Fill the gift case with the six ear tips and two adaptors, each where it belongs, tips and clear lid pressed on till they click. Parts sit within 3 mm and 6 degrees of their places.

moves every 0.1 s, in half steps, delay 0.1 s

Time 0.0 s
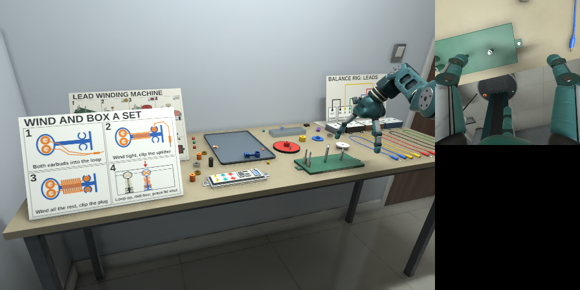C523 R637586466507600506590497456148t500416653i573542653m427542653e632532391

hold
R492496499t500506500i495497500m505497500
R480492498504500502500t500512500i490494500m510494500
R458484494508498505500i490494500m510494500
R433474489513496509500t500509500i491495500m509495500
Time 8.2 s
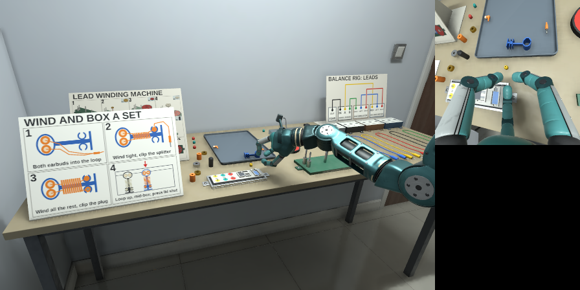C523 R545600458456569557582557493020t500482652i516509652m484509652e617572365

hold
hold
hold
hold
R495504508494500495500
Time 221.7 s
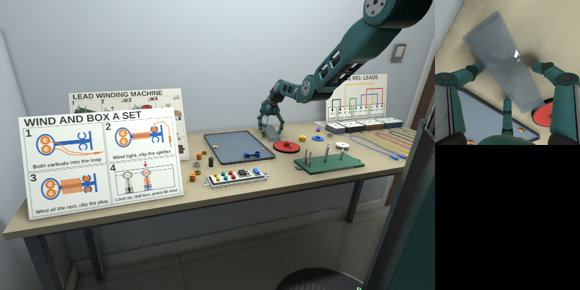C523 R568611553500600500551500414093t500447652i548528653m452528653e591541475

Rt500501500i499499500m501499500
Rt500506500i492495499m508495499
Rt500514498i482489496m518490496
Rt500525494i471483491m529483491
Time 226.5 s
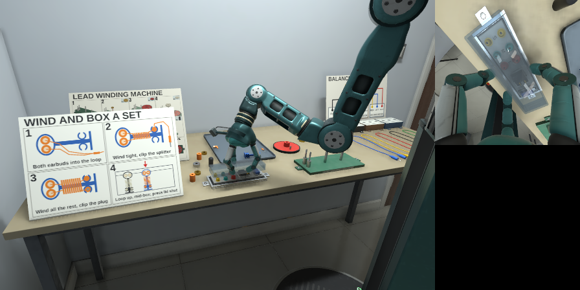C523 R521603439500600500571500571061t500467650i545526652m473515649e589566422

hold
hold
hold
R506506505498500502500
R509514507494500503500
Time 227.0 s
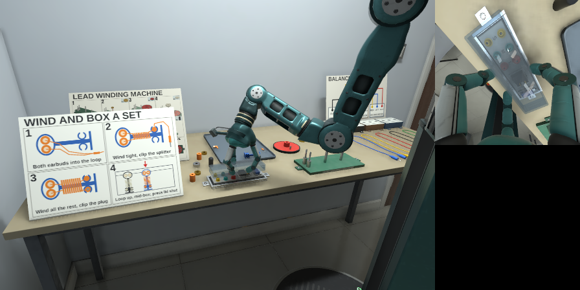C523 R521603439500600500571500571061t500467650i545526652m473515649e589566422

R509516507494500503500
R507514507496500502500
R504512502
R502510500
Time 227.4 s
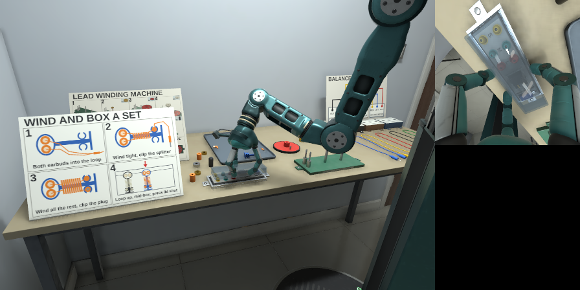C523 R523606440499600496571504571061t500467650i545526652m473515649e591566422

R498504498
R494500497
R490500497
R490500495
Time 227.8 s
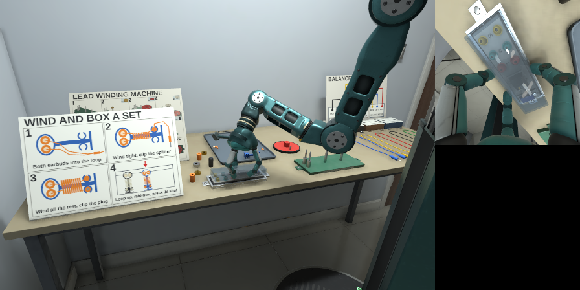C523 R522607440499600496570504571061t500467650i545526652m473515649e590566422

R491500493
R491500491
R493500493502500500500
R496502496504500498500
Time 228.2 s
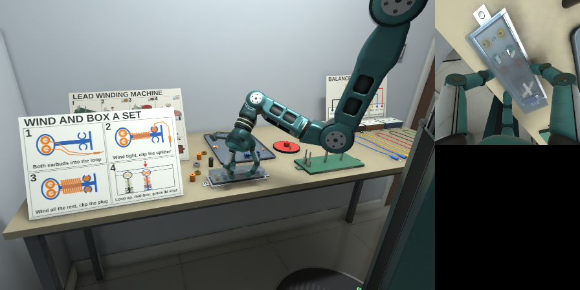C523 R520607439499600497571503571061t500467650i546526652m473515649e590566422

R496504496506500499500
R498504498506500499500
R500504500506500501500
R502504500
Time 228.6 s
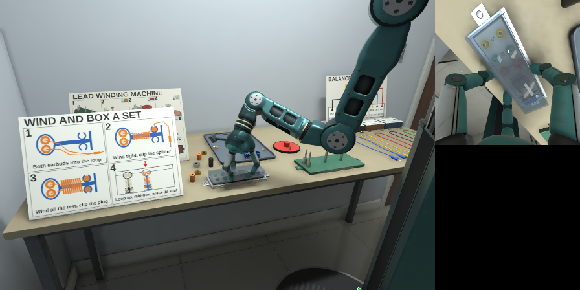C523 R520608438500600501571499570061t500467650i545526652m473515649e590566421

hold
R502502502
hold
hold
